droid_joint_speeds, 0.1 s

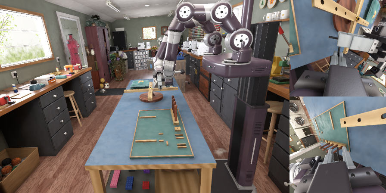R joints 2 29 63 62 65 53 -54, 449 -39 159, -1 73 -69, -2 -69 -73, 30. L joints -11 35 36 97 90 44 -74, 395 -32 165, 0 -70 -71, 1 -71 70, 5. Torso joints 874. Base. Camera 466 1061 484, 8 -94 -34, -100 -6 -7

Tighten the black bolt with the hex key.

[-0.01, 0.01, -0.01, 0.00, -0.01, 0.00, 0.02, 0.68, 0.00, 0.00, 0.00, 0.00, 0.00, 0.00, 0.00, 1.00, 0.000, 0.000, 0.000, 0.00]
